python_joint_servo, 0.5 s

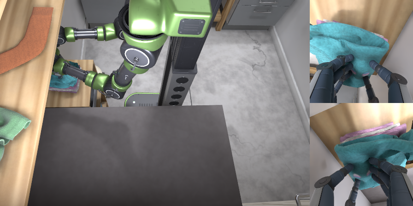R joints -14 11 88 -4 -58 -148, 595 -57 105, 2 29 -96, -98 17 3, 36, tips 0 -27 145, 12 26 146, -12 26 146. L joints -20 14 84 -5 -58 -147, 596 5 105, -1 -28 -96, 99 10 -4, 36, tips 0 27 146, 12 -26 147, -12 -26 147. Torso joints 721. Base. Camera 87 666 1186, -7 -42 -91, -100 1 7
right.servo_j([-0.251, 0.194, 1.541, -0.068, -1.021, -2.591])
right.gripper.move(0.036)
right.move_thumb(0.000, -0.027, 0.145)
right.move_index(0.012, 0.026, 0.146)
right.move_middle(-0.012, 0.026, 0.146)
left.servo_j([-0.343, 0.249, 1.471, -0.083, -1.012, -2.572])
left.gripper.move(0.036)
left.move_thumb(0.000, 0.027, 0.146)
left.move_index(0.012, -0.026, 0.147)
left.move_middle(-0.012, -0.026, 0.147)
torso.move(0.721)
base.move(0.000, 0.000, 0.000)

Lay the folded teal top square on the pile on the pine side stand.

right.servo_j([-0.248, 0.207, 1.520, -0.066, -1.013, -2.595])
right.gripper.move(0.021)
right.move_thumb(0.000, -0.019, 0.144)
right.move_index(0.012, 0.021, 0.146)
right.move_middle(-0.012, 0.018, 0.145)
left.servo_j([-0.340, 0.258, 1.456, -0.081, -1.005, -2.575])
left.gripper.move(0.037)
left.move_thumb(0.000, 0.027, 0.145)
